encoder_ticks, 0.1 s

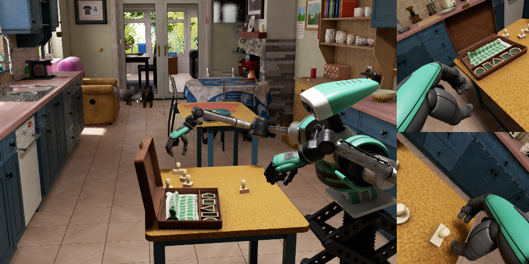R joints 99 51 -60 59 76 -70 -5, 717 -410 102, 1 1 -100, 99 14 1, 43, tips 15 18 124, 24 76 125, 6 76 126, -10 40 66, -21 39 59. L joints 113 101 -67 114 121 -70 5, 450 345 221, 2 -39 -92, -94 29 -15, 25, tips 15 -27 124, 24 -66 125, 6 -67 126, -10 -41 66, -22 -39 60. Torso joints 120. Base. Camera 881 1632 714, -13 -96 -24, -99 13 0
3177,2633,1366,2720,2915,1253,1996,43,15,18,124,24,76,125,6,76,126,-10,40,66,-21,39,59,3328,3202,1291,3345,3428,1248,2103,25,15,-27,124,24,-66,125,6,-67,126,-10,-41,66,-22,-39,60,120,0,0,2048

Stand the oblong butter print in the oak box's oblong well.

3177,2633,1366,2720,2915,1253,1996,46,15,16,124,24,77,125,6,77,126,-10,40,66,-21,39,59,3328,3202,1291,3345,3428,1248,2103,25,15,-28,124,24,-67,125,6,-67,126,-10,-41,65,-21,-39,60,120,0,0,2048
